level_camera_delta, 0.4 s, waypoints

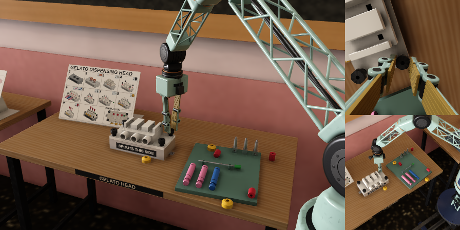R 8 655 1380, 0 100 -1, 75 0 66, 28. Base. Camera 765, 1 40 92, 100 -2 0

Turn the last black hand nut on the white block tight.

R500500502501475501511 B500500500
